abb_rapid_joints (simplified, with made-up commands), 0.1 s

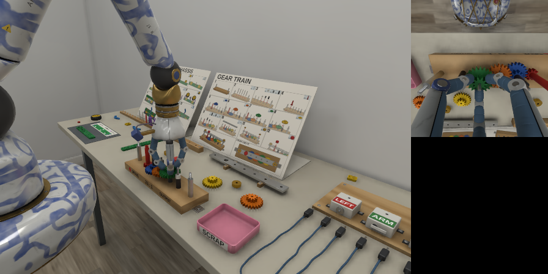R joints 17 26 17 126 -15 31 -48, 425 -13 71, -1 0 -100, 51 86 0, 24, tips 0 -20 146, 18 11 146, -17 9 145. Torso joints 536. Base. Camera 65 -557 415, 62 69 -37, 74 -67 1
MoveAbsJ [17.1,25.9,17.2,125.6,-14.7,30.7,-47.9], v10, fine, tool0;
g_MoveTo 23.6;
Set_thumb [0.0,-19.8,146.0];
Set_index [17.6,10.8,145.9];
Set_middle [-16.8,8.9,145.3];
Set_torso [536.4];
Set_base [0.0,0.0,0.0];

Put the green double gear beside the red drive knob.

MoveAbsJ [18.3,23.2,18.6,125.1,-13.1,33.8,-49.4], v150, fine, tool0;
g_MoveTo 9.0;
Set_thumb [0.0,-11.9,142.7];
Set_index [7.9,4.1,140.8];
Set_middle [-8.3,4.6,141.3];
